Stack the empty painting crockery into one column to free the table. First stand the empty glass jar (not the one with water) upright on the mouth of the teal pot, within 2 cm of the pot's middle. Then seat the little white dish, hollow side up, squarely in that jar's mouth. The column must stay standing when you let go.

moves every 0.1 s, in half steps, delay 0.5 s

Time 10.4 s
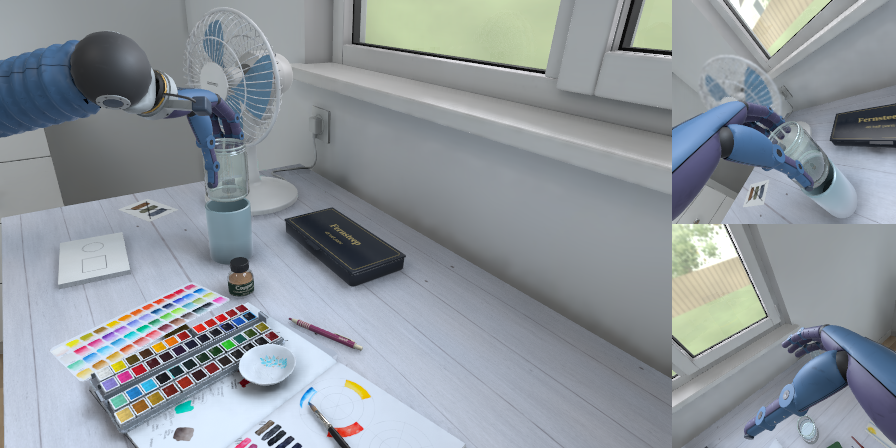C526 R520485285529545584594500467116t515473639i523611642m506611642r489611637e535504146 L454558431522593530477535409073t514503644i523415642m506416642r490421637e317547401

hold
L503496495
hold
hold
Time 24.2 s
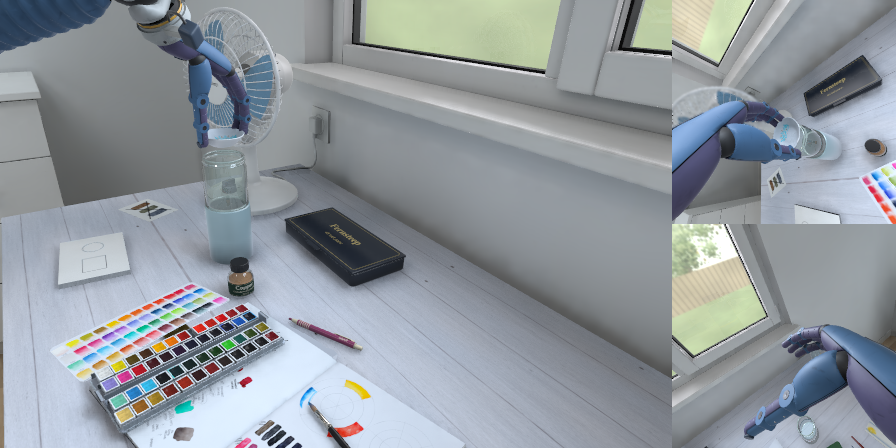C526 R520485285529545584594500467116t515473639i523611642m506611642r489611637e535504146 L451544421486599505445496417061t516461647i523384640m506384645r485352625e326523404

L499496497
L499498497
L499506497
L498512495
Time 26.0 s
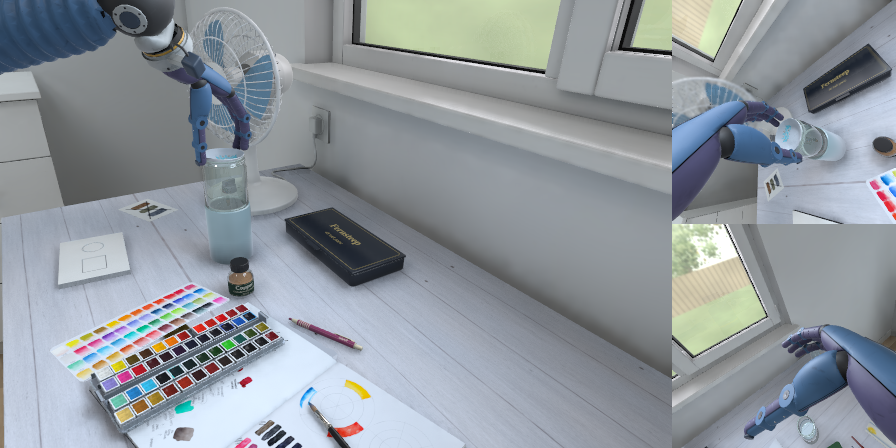C526 R520485285529545584594500467116t515473639i523611642m506611642r489611637e535503146 L450552424486599505444497417076t514470648i523380638m506379644r485352625e323526404

Lt500506499i500498499m500497499
Lt500505499i500497499
Lt499504500
Lt499505499
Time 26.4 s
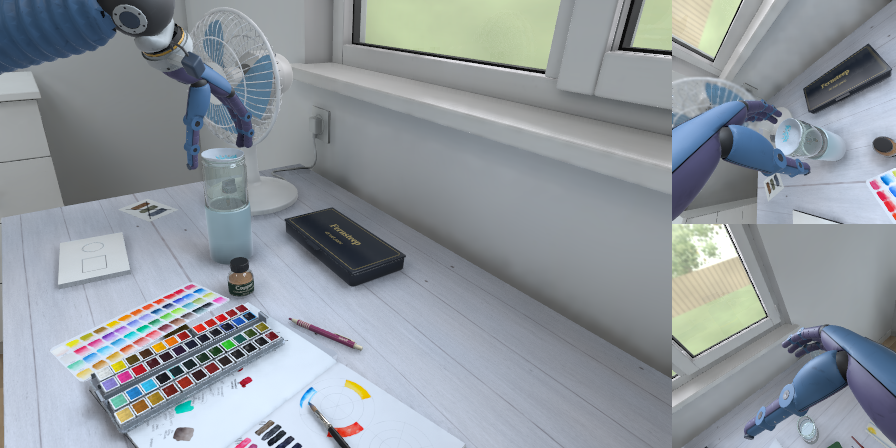C526 R520485285529545584594500467116t515473639i523611642m506611642r489611637e535503146 L450552424486599505445497417097t518485648i524374636m505373642r485352625e323526404

Lt499505499
L498488495t499512497
L496472491
L495454488501500498500t499511497
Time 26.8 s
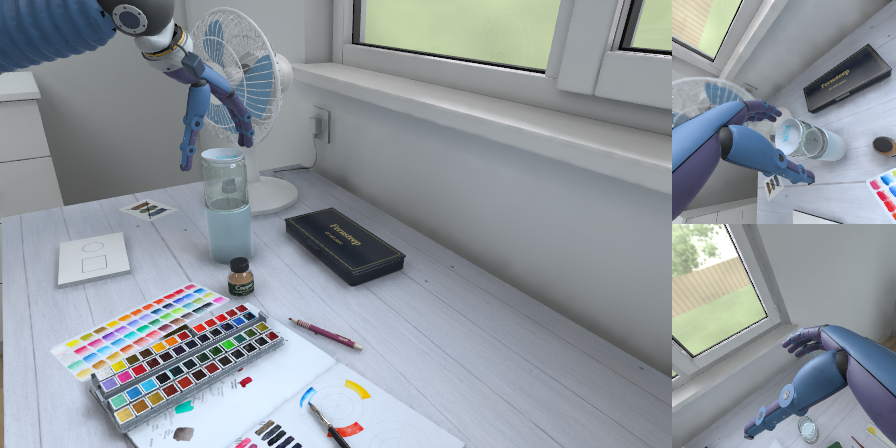C526 R520485285529545584594500467116t515473639i523611642m506611642r489611637e535503146 L450552424486599505444497417113t518498647i524373636m505368641r485352625e323526404

L493436487502500496500t499510497
L483430476507502490500
L470434458513502479500
L455444442518502473500
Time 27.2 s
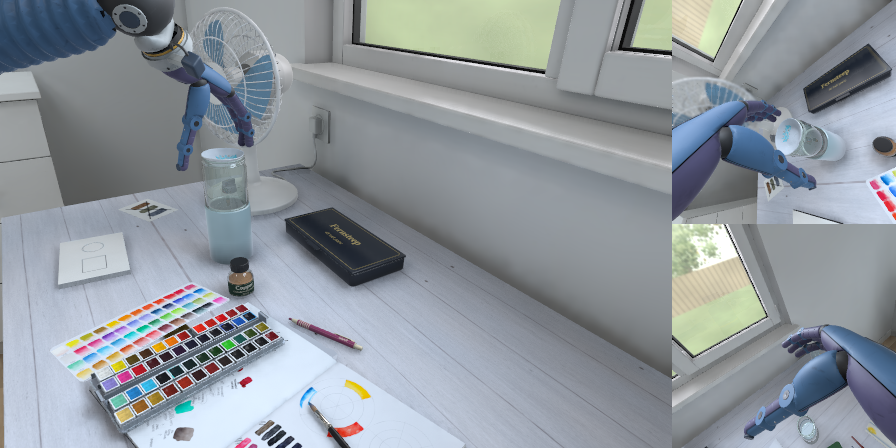C526 R520485285529545584594500467116t515473639i523611642m506611642r489611637e535503146 L450552424486599505445497417116t517504646i524371635m505367641r485352625e323526404

L445456432519502471500
L445468430516502472500
L453476434515502474500
L466482452512500481500
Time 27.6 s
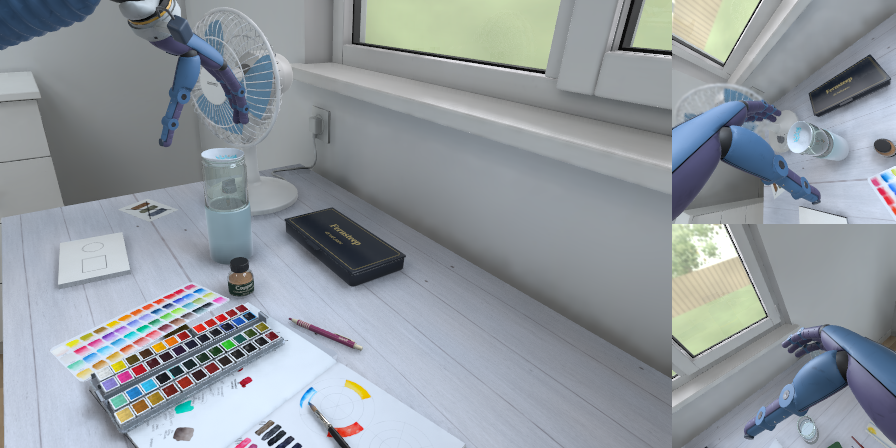C526 R520485285529545584594500467116t515473639i523611642m506611642r489611637e535503146 L449541421490599507444500417116t515519642i524371635m505367641r485352625e322524404

L483490476
L497494492
hold
R500496496
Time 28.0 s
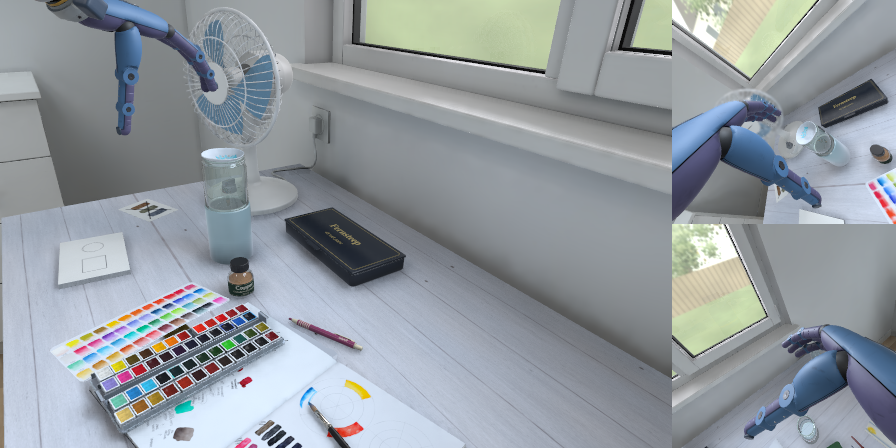C526 R520485284529545585594500467116t515473639i523611642m506611642r489611637e535503146 L441532411508598519445520419116t515521641i524371635m505367641r485352625e304523400

R498496495
hold
L499496497
hold
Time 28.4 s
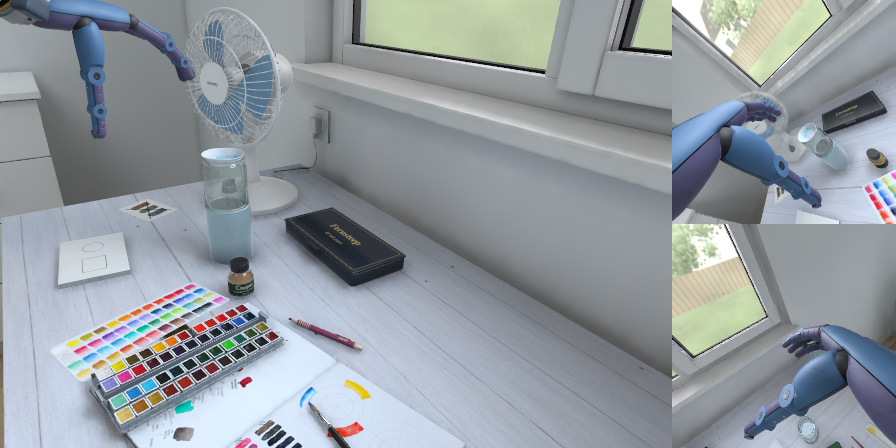C526 R520485285529545584594500467116t515473639i523611642m506611642r489611637e535504146 L435530404518595525448531421116t515521641i524371635m505367641r485352625e297523397

hold
hold
hold
hold
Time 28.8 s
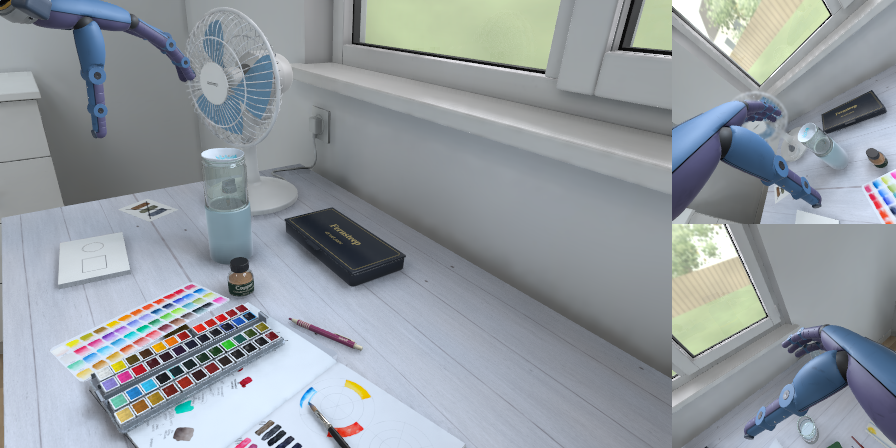C526 R520485285529545584594500467116t515473639i523611642m506611642r489611637e535504146 L435530404518595525447531421116t515521641i524371635m505367641r485352625e298523397

hold
hold
hold
hold
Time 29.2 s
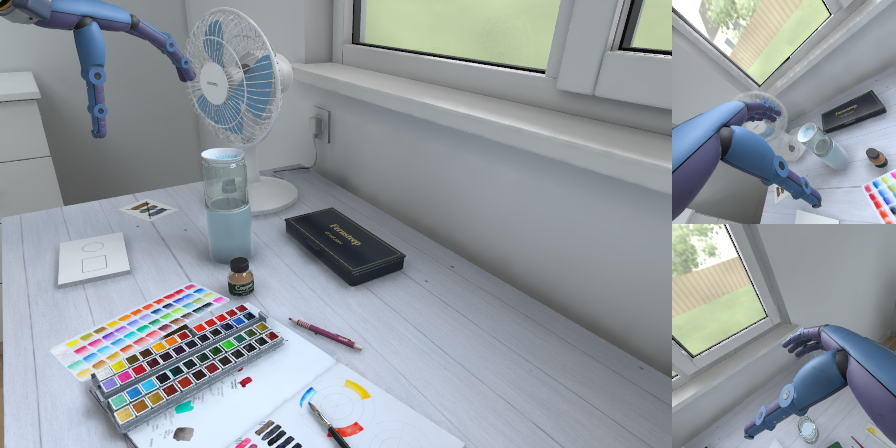C526 R520485285529545584594500467116t515473639i523611642m506611642r489611637e535504146 L436530404518595525447531421116t515521641i524371635m505367641r485352625e297523397

hold
hold
hold
hold
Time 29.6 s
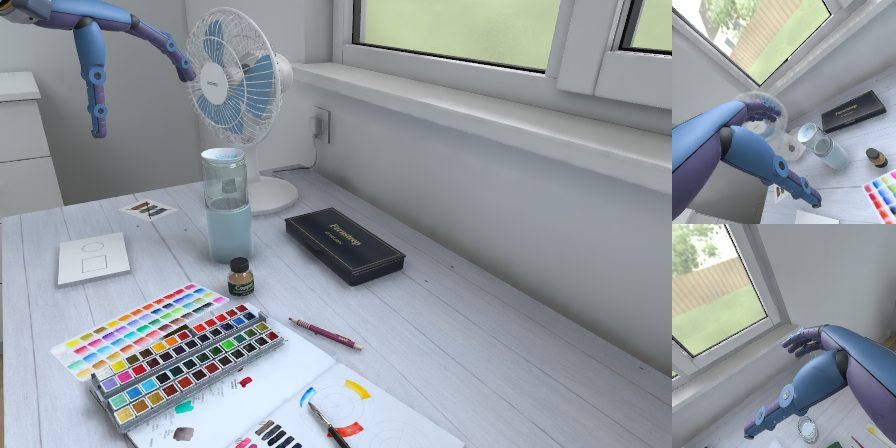C526 R520485285529545584594500467116t515473639i523611642m506611642r489611637e535504146 L436530404518595525447531421116t515521641i524371635m505367641r485352625e297523397

done
